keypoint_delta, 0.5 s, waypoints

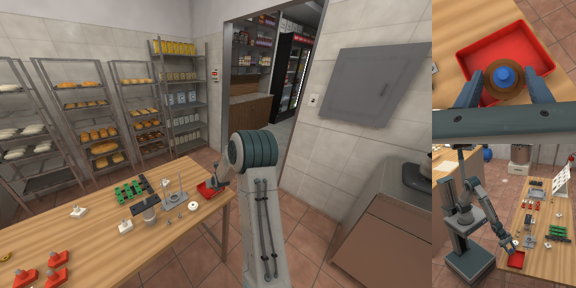R -18 610 648, -19 74 64, 96 1 28, 55. Base. Camera 697, 0 47 89, 100 0 0

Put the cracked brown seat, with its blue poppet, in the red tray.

R488541539509500503489500498 B500500500
